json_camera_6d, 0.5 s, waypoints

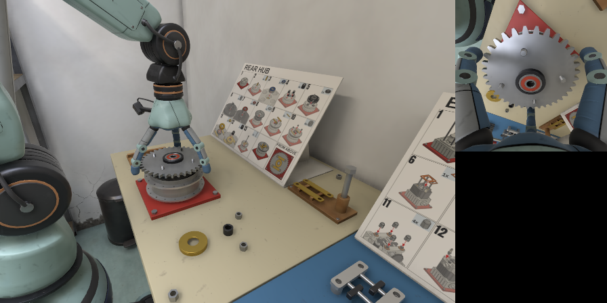R -127 22 568, -2 91 41, 82 -22 53, 142, tips 0 -88 143, 76 44 143, -76 44 143. Base. Camera 345, 1 -91 -42
{"arm": {"position": [-0.127, 0.022, 0.568], "rotation": [-0.577, -0.349, 0.738, 0.816, -0.219, 0.534], "gripper": 0.142, "thumb": [0.000, -0.088, 0.143], "index": [0.076, 0.044, 0.143], "middle": [-0.076, 0.044, 0.143]}, "base": [0.000, 0.000, 0.000]}

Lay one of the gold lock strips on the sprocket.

{"arm": {"position": [-0.127, -0.015, 0.551], "rotation": [-0.577, -0.349, 0.738, 0.816, -0.219, 0.534], "gripper": 0.142, "thumb": [0.000, -0.088, 0.143], "index": [0.077, 0.044, 0.143], "middle": [-0.076, 0.044, 0.143]}, "base": [0.000, 0.000, 0.000]}
